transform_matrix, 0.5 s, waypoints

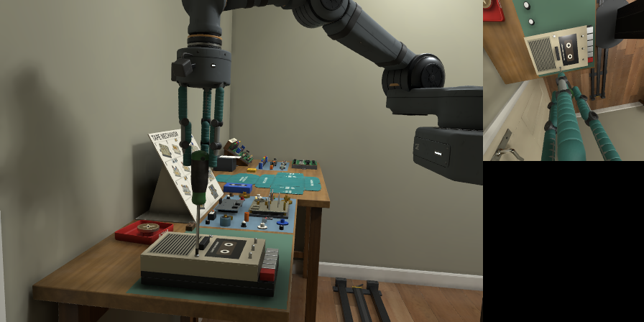R 582 112 253, 1 1 -100, -85 -53 -1, 39. Base. Camera 399 845 350, 14 -98 -13, -99 -15 3
matrix: 0.534 -0.846 0.006 0.582 -0.846 -0.533 0.015 0.112 -0.009 -0.013 -1.000 0.253; gripper: 0.039
base: 0.000 0.000 0.000

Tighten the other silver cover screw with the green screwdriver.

matrix: 0.278 -0.961 0.002 0.579 -0.961 -0.278 0.013 0.112 -0.012 -0.006 -1.000 0.251; gripper: 0.014
